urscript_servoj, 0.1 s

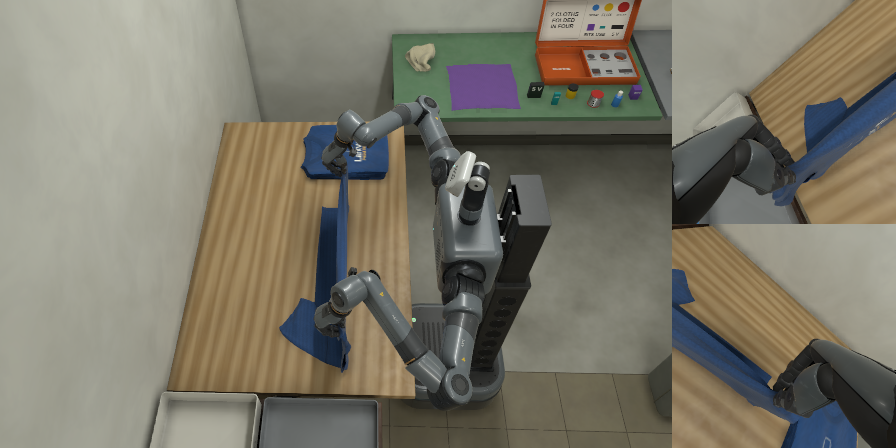R joints 31 89 -1 131 94 -98 50, 447 -287 269, -31 -1 -95, 95 0 -31, 0, tips 16 37 124, 24 51 125, 6 51 125, -13 48 121. L joints 26 90 3 131 96 -98 49, 437 294 269, -32 1 -95, -95 0 32, 0, tips 16 -35 124, 24 -51 125, 6 -51 125, -13 -48 121. Torso joints 578. Base. Camera 347 994 1758, 6 -58 -81, -100 -3 -5
servoj([0.5399, 1.5564, -0.0260, 2.2844, 1.6490, -1.7129, 0.8667]) # right
rq_move(255) # right
set_thumb([0.016, 0.037, 0.124]) # right
set_index([0.024, 0.051, 0.125]) # right
set_middle([0.006, 0.051, 0.125]) # right
set_ring([-0.013, 0.048, 0.121]) # right
servoj([0.4592, 1.5741, 0.0597, 2.2912, 1.6771, -1.7183, 0.8544]) # left
rq_move(255) # left
set_thumb([0.016, -0.035, 0.124]) # left
set_index([0.024, -0.051, 0.125]) # left
set_middle([0.006, -0.051, 0.125]) # left
set_ring([-0.013, -0.048, 0.121]) # left
set_torso([0.578])
set_base([0.000, 0.000, 0.0000])

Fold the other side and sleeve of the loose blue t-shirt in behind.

servoj([0.4722, 1.5711, 0.0437, 2.3065, 1.6749, -1.7126, 0.8704]) # right
set_thumb([0.020, 0.068, 0.110]) # right
set_index([0.022, 0.032, 0.116]) # right
set_middle([0.006, 0.041, 0.120]) # right
set_ring([-0.012, 0.048, 0.121]) # right
servoj([0.4256, 1.5763, 0.0932, 2.3052, 1.6859, -1.7238, 0.8586]) # left
set_thumb([0.020, -0.068, 0.110]) # left
set_index([0.022, -0.032, 0.116]) # left
set_middle([0.006, -0.041, 0.119]) # left
set_base([0.000, 0.000, -0.0001])
